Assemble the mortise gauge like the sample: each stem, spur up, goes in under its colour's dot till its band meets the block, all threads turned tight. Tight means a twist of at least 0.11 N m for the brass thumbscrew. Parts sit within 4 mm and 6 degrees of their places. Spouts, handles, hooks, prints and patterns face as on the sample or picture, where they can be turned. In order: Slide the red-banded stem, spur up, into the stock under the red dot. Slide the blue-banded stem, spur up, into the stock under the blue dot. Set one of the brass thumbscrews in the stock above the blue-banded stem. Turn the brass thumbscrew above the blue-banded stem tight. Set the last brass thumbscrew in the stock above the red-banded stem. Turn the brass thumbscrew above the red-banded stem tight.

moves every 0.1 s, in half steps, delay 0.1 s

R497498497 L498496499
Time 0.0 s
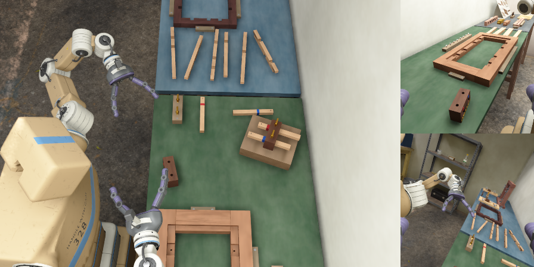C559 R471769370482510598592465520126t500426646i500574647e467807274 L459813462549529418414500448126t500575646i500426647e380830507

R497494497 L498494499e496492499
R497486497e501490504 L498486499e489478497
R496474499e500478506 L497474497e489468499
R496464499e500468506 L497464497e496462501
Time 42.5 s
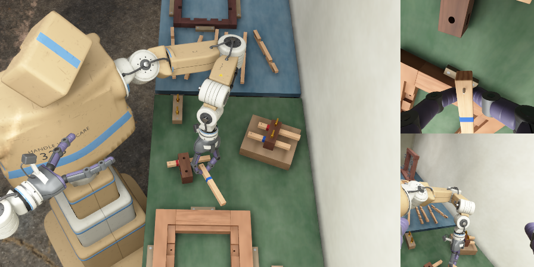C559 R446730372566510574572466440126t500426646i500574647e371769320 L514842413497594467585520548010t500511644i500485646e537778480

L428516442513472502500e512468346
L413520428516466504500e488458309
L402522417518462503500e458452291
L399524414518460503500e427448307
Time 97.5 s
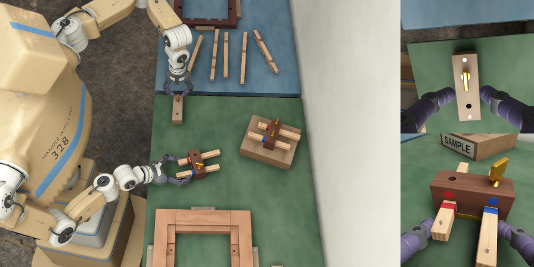C559 R499870431580546538543500410063t500458646i500538647e404834362 L492855505500600500600500498026t500522646i500479647e462763543

hold
hold
hold
hold
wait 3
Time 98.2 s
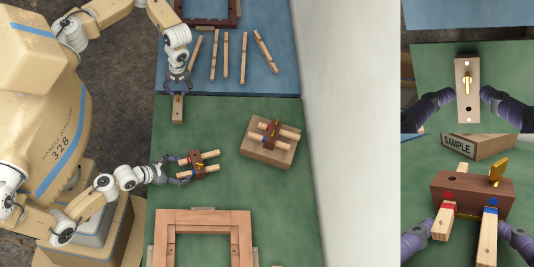C559 R499870431580546538543500410063t500458646i500538647e404834362 L492855505500600500600500499026t500522646i500479647e462763543

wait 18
L499504498t500494500i500506500
L499510498
L498520499t500494500i500506500
L498526499t500494500i500506500
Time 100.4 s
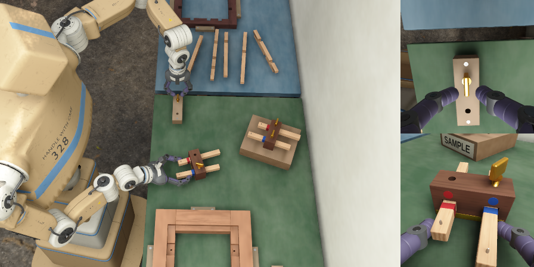C559 R499870431580546538543500410063t500458646i500538647e404834362 L493858505500600500600500499015t500516646i500484647e463765542

L498524499t500494500i500506500
L498516499t500494500i500506500
Lt500494500i500506500
L498500499t500498499i500502499
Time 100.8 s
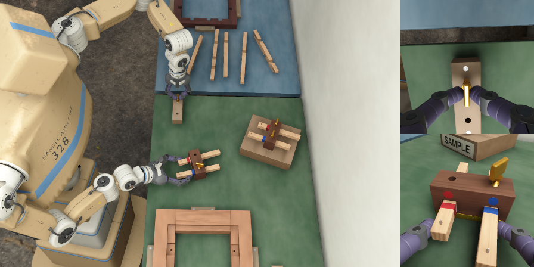C559 R499870431580546538543500410063t500458646i500538647e404834362 L493862505500600500600500499003t500510647i500489648e463767542

Lt500495497i500509496
L498496499t500490495i500517492
L498488499t500487494i500520490
L499478496500498500500
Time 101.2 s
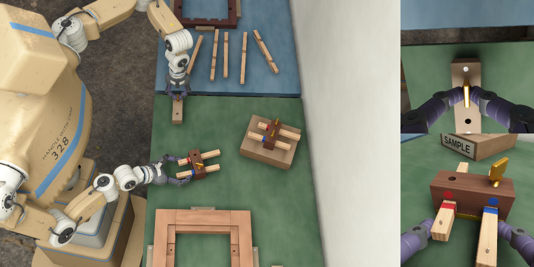C559 R499870431580546538543500410063t500458646i500538646e404834362 L493862505500600500600500499001t500509646i500491647e463766542

L500466485500488500500t500487494
L505456469502472499500
L514456442502446499500e534476460
L520462415500424500500e549464435
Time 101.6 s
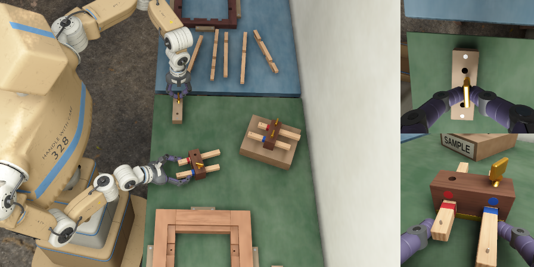C559 R499870431581546538543500410063t500458646i500538646e404835362 L494854499501600500598499519001t500508646i500491647e466763538

L525468396500406500500e556464414
L527474389500394500500e554474402
L527484387501392502500e547484400
L529484387498392501500e538488392
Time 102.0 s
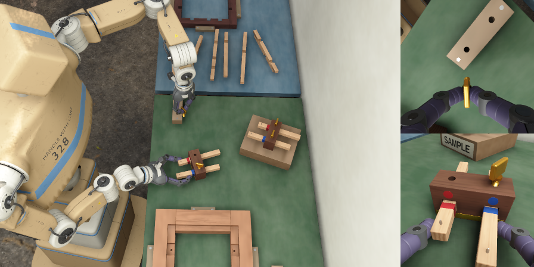C559 R499870431581545538543500410063t500458646i500538646e404834362 L500849477500600500562500579001t500508646i500491647e477757519

L528488385499390498500e531494388
L528490385499390498500e523502389
L527494389499394498500e514504387
L526496398499402498500e506510394
